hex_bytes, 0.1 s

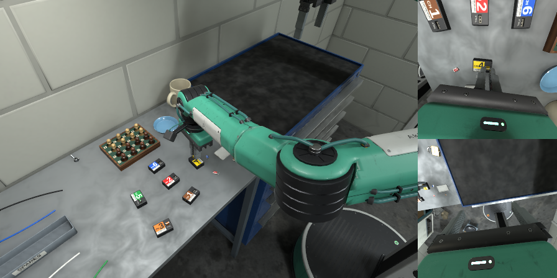R 299 302 745, 0 100 0, 70 0 72, 110. L -26 614 525, 0 100 0, -58 0 81, 9. Camera 1545, 2 72 69, 100 -3 0

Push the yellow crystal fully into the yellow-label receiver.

8008008008008008000008028007E98087FB800D2E
